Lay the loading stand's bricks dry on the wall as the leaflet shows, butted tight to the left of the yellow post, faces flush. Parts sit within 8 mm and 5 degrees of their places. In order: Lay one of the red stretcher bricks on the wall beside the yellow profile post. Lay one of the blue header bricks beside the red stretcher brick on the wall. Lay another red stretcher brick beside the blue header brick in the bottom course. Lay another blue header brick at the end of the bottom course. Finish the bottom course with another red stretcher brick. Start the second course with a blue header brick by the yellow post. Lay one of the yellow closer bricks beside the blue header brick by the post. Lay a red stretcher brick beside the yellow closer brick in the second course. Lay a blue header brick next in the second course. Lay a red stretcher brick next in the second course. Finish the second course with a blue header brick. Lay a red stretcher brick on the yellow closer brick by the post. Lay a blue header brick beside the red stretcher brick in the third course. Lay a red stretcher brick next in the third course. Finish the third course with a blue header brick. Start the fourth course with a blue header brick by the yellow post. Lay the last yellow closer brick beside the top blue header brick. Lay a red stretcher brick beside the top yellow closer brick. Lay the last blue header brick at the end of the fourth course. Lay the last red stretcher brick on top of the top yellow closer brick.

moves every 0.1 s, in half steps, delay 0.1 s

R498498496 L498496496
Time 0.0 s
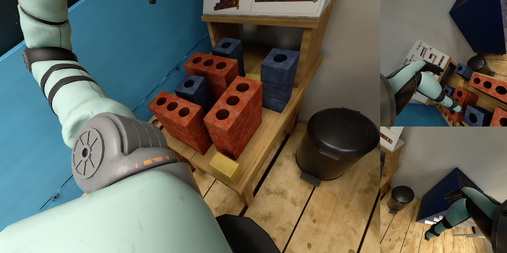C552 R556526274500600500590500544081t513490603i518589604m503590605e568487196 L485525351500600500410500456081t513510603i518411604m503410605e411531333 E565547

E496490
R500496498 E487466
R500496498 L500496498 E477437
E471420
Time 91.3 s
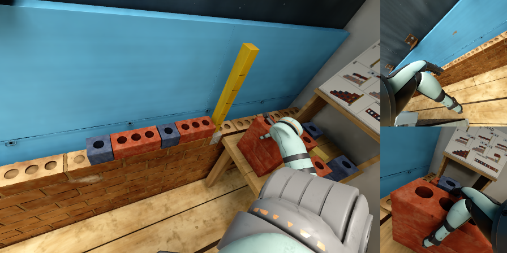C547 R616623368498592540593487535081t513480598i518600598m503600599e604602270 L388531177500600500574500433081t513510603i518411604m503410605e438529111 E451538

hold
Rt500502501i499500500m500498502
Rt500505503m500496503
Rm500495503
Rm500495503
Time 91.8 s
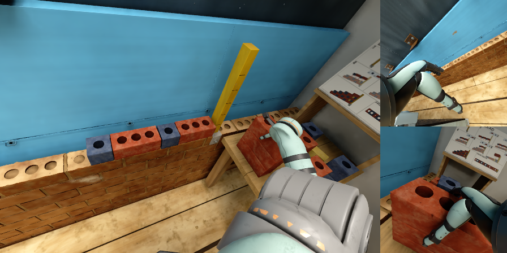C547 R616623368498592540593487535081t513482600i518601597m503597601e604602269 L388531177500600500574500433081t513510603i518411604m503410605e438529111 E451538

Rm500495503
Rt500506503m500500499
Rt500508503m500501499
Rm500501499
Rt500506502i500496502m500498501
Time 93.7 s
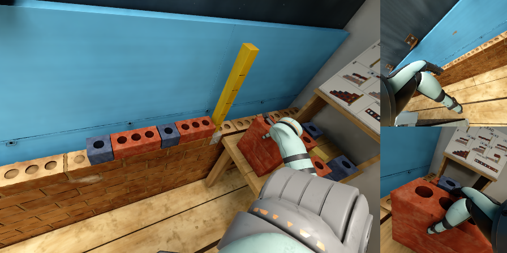C547 R616623368498592540592486536081t513498605i518595599m504592603e605602270 L388531177500600500574500433081t513510603i518411604m503410605e438529111 E451538

R500484500
R500476500
R502470500
R500466498
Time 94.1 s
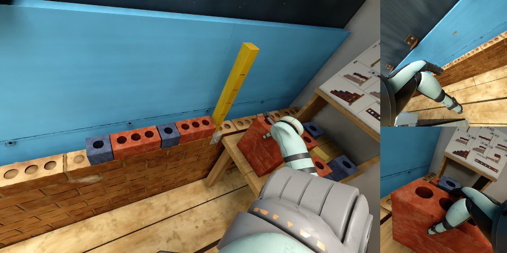C547 R615622368498592539593487535081t512497605i517594599m502591603e604601269 L388531177500600500574500433081t513510603i518411604m503410605e438528110 E451538

R498468494t503536499m501488501
R498472494
R500468492
hold
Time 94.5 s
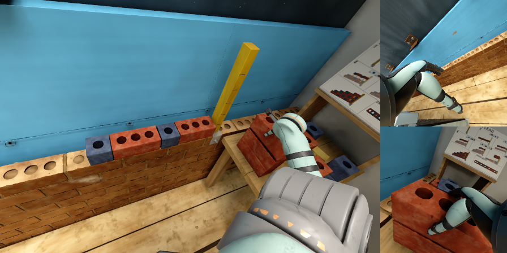C547 R615619368497592539593488535081t511497605i517593600m502591603e605601270 L388531177500600500574500433081t513510603i518411604m503410605e438528110 E451538

hold
R498480494
R492474494
R478472491
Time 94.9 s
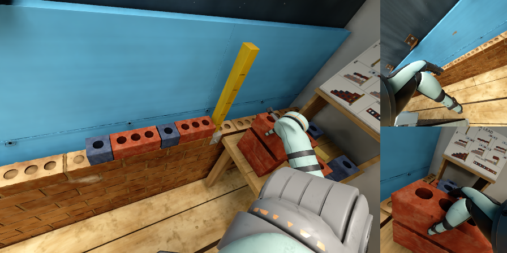C547 R615617367497592539593488535081t511497605i517593600m502591603e605601270 L388531177500600500574500433081t513510603i518411604m503410605e438528110 E451538

R459472490
R437474489500498498500e483518511
R417480488500496498500e475524515
R401486489500492500500e469530518
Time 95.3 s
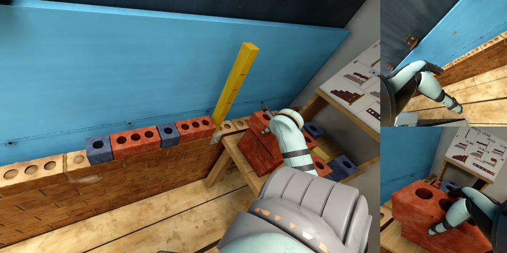C547 R607615366497592540592487536081t511497605i517593600m502591603e602603271 L388531177500600500574500433081t513510603i518411604m503410605e438529110 E451538

R389490492500488500500e463534520
R386494494500484500500e459534520
R386498494500482500500e459530522
R386502496500480500500e459528524
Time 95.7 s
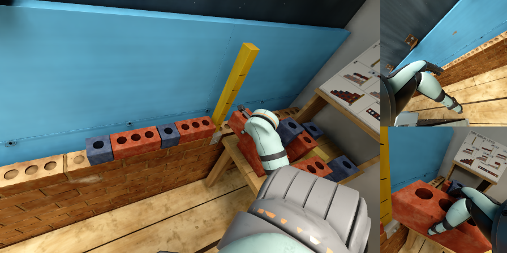C547 R584615364494592540589487543081t511497605i517593600m502591603e594610275 L388531177500600500574500433081t513510603i518411604m503410605e438529110 E451538

R386502498500478500500e459528526
R386500498500476500500
R388498496500476500500
R388496494500476502500
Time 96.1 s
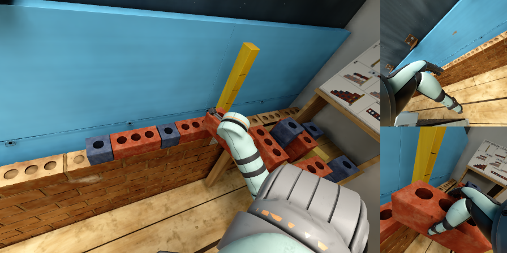C547 R559619363489592539581486557081t511497605i517593600m502591603e585616279 L388531177500600500574500433081t513510603i518411604m503410605e438528110 E451538

R387494492500474502500e460514532
R387492490500472500500
R387488488500472500500
R389484484500472500500
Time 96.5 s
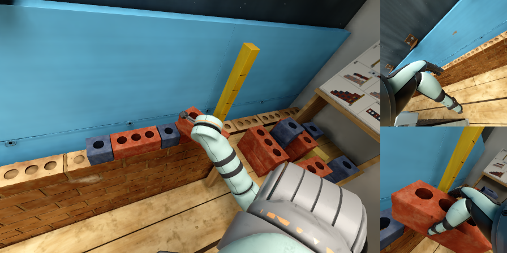C547 R533621361481591536569486571081t511497605i517593600m502591603e576619285 L388531177500600500574500433081t513510603i518411604m503410605e439528110 E451538

R389480478500470500500e452508533
R389476476500470502500e452506537
R391474476500470502500e444506531
R391474474500470500500e437506529
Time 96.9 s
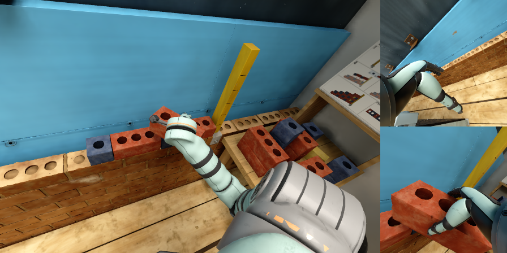C547 R506619356473591530549486586081t511497605i517593600m502591603e561621293 L388531177500600500574500433081t513510603i518411604m503410605e439528110 E451538

R390472472502470500500
R392472471502470502500
R392470471500470502500
R392472471500472502500e436488531
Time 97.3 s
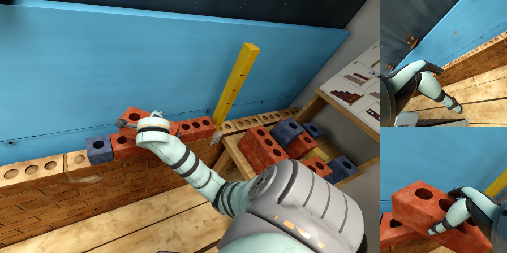C547 R484617350468591525532485594081t511497605i517593600m502591603e551621297 L388531177500600500574500433081t513510603i518411604m503410605e439528110 E451538

R390472472500472502500e438484537
R392472471500470500500e434482531
R393474473500472500500e433478527
R391476474502472502500e433474527
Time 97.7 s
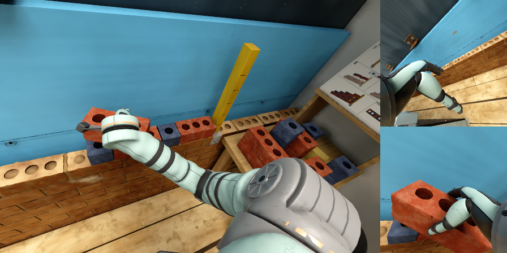C547 R460614343463591518511485598081t511497605i517593600m502591603e537618303 L388531177500600500574500433081t513510603i518411604m503410605e440529110 E451538

R391476474502474502500e433470527
R393478473500474502500e433466525
R393480475500476502500e433460523
R397488477502478502500
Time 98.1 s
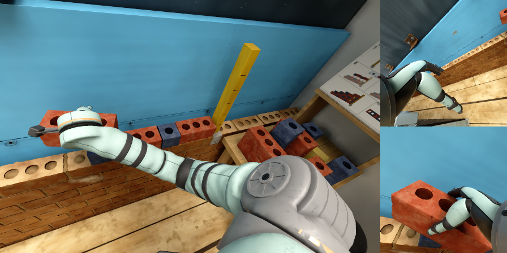C547 R436613337461591511492485599081t511497605i517593600m502591603e522611308 L388531177500600500574500433081t513510603i518411604m503410605e440529110 E451538

R405496481502480502500
R425512486500482502500
R445530489500484504500
R462552494500486504500e490486509
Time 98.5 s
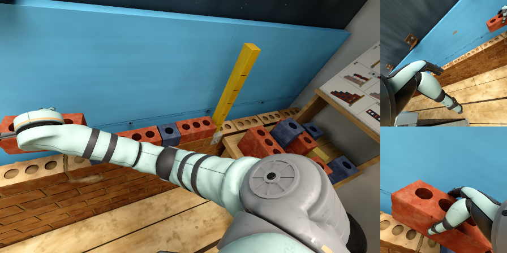C547 R415617333460592505477485596081t511497605i517593600m502591603e510603310 L389531177500600500574500433081t513510603i518411604m503410605e440529110 E451538

R476568497500486502500e496492508
R490570499502488502500e502498504
R498566498500490502500e502502498
R502554498500492502500e500502496
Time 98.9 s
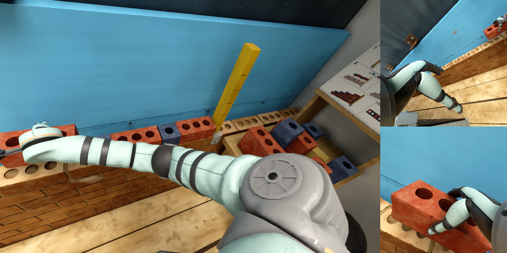C547 R408634331459591501468484593081t511497605i517593600m502591603e509602310 L389531177500600500574500433081t513510603i518411604m503410605e440528110 E451538

R504542498e496504494
R506526500e494502494
R506516498e494500494
R506508498e494500496
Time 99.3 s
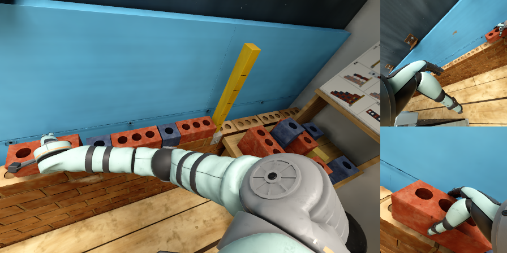C547 R407648332459591500465485592081t511497605i517593600m502591603e509603309 L389531177500600500574500433081t513510603i518411604m503410605e440529110 E451538

R506502498e494500496
R504494500e494498498
Re494496502
R506484498
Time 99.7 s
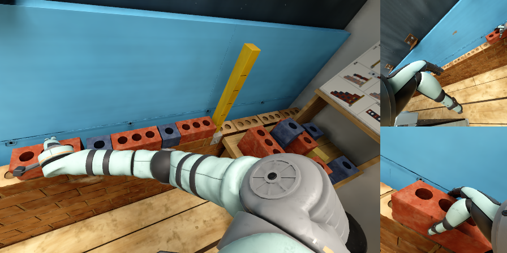C547 R407652332458591499465485592081t511497605i517593600m502591603e508604308 L389531177500600500574500433081t513510603i518411604m503410605e440529110 E451538

hold
hold
R514492505
R522498509
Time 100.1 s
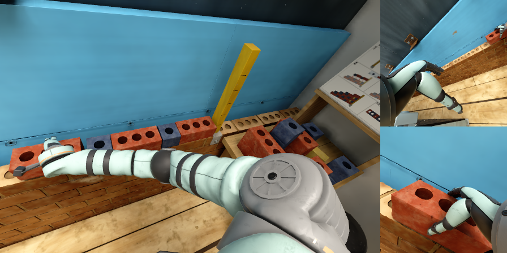C547 R407652332458591499465485592081t511497605i517593600m502591603e509604308 L389531177500600500574500433081t513510603i518411604m503410605e440529110 E451538

R522498507500500500500
R514494501
R508492500
R502500500t502527501i500486504m501491501
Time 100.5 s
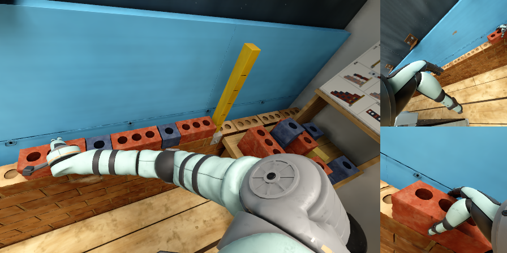C547 R410654333458591499465485592081t510497605i517593600m502591603e511605309 L389531177500600500574500433081t513510603i518411604m503410605e440529110 E451538

Rt500509502i500495502m500497501
Rt500499500i500501500m500501500
Rt500499500i500501499m500501499
Rt501500500i500501499m500502498
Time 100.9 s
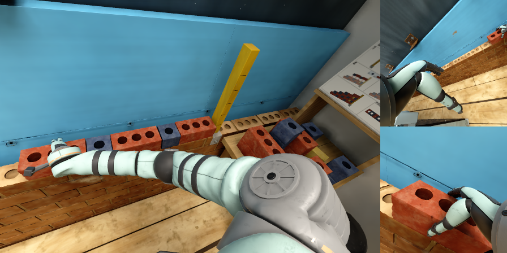C547 R410655334458591499465485592081t510495604i517595599m502593603e510605309 L388531177500600500574500433081t513510603i518411604m503410605e440529111 E451538

Rt501500500i500501499
Ri500501499
R504498500
hold
